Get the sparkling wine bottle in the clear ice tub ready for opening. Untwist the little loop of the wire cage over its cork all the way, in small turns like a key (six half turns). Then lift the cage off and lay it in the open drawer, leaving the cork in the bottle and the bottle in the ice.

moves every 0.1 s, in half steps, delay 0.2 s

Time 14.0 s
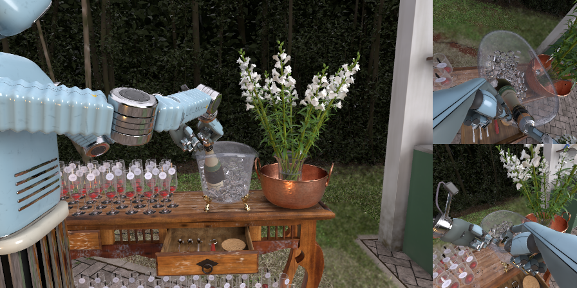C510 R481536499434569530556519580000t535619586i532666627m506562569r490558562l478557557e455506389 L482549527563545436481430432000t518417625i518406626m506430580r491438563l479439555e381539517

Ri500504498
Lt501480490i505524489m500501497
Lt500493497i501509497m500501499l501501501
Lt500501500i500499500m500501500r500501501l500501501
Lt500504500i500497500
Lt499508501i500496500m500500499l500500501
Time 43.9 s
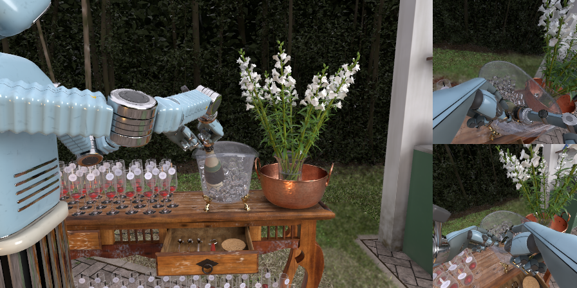C510 R482536499434569531557519580000t535619586i531667627m506562569r490558562l478557557e455506389 L482548526569564467479474406000t516419626i517389627m503431580r491437571l480439562e377547511

R498504505 Lt500501500i499504500
Lt500501500
Ri501504497 Li500505500
Ri501503498 Li500505500
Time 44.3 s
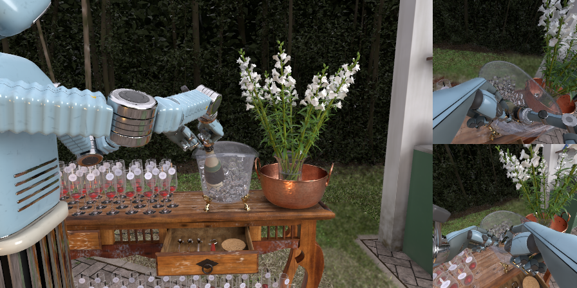C510 R482536499434569530557519580000t535619586i531667628m506562569r490558562l478557557e455506389 L482548526569564467479474406000t517420626i517390627m502431580r491437572l480439562e377547511

Ri501503497 Lt500509502
Ri501504497 Lt500507502i500501500
Lt499505501i500502499m500499498r500500497l501500497
Lt500489496i502516496m500499497r500500496
Lt501478491i504530491m500500496l501500496
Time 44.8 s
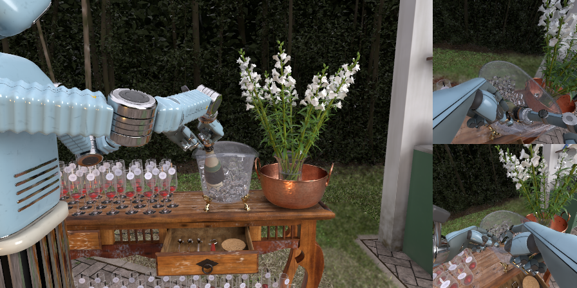C510 R482536499434569530557519580000t535619586i532666627m506562569r490558562l478557557e455506389 L482548526569564467479474406001t517428628i517390628m502431580r491437572l480439562e377547511

Lt503474486i505534488m500500496r499500496l501500497
Ri500503498 Lt500506502i499500503m500497505r499500503l501500503
Lt499503501i499502502m501497506
Lt500492497i502515498m502498503r500499501l501500501
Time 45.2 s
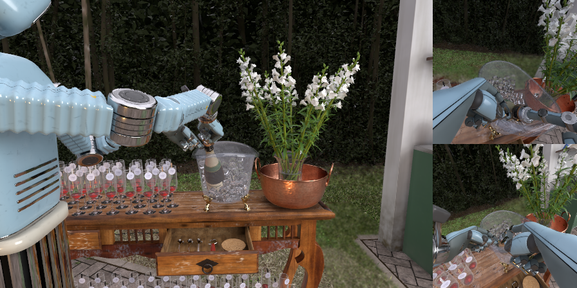C510 R482536499434569530556519580000t535619586i533667627m506562569r490558562l478557557e455506390 L482548526569564467479474406000t517415623i519403624m502433575r490438567l479439558e377547511

Lt501479489i505531487m503499498r500500496l501500496
Lt501478488i505532486m503500496r500500496l501500496
Ri499503498 Li504527487m502500496r500500496l501500497
Lt502477489i505528488m501500496r500500496l501500497
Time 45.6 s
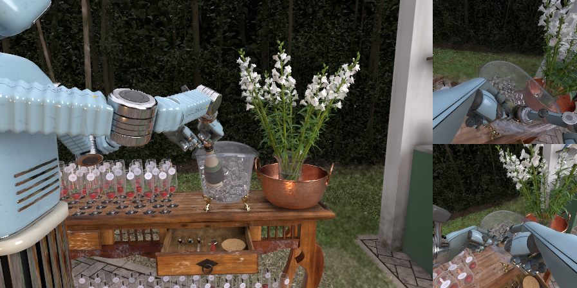C510 R482536499434569530556519580000t535619586i532667627m506562569r490558562l478557557e455506390 L482549526569564467479474406000t518417624i519405626m504433576r490438568l479439559e377547511

Lm501500496l501500497
Lt501477488r500500496l501500497
Lt502475486i506530486m501501496r500500496l500500497
hold
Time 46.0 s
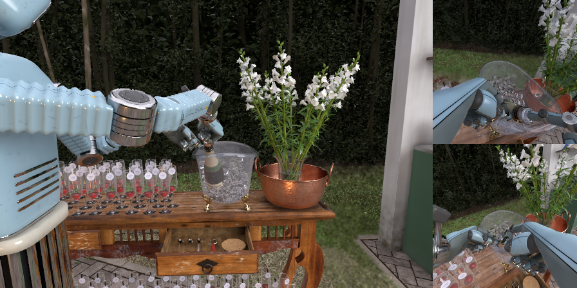C510 R482536499434569530556519580000t535619586i531667627m506562569r490558562l478557557e455506390 L482548526569564467479474406000t518416625i518405626m506431574r491438564l479439555e377547511

Lm502501496r499499497l500499497
Ri500503499 L499502503494500502500
R497506503 L499502504482500504500
L500502506468500507500t501475486m501501496r500498499e516488509
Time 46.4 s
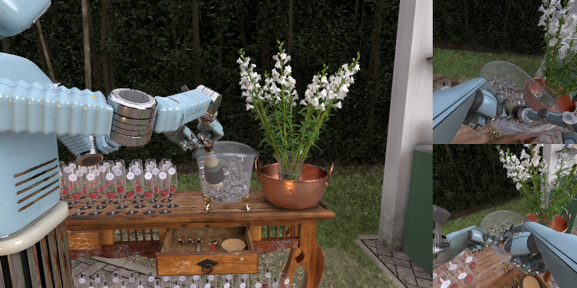C510 R482536499434569530556519580000t535619586i531667627m506562569r490558562l478557557e455506390 L482548526569564467479473406000t518416625i518405626m506430573r491438560l478438552e377547511

L501504508456500509500
Ri500503498 L501506508449502511500
L501506508447502512500m501501496r499498499
L502504506455502511500
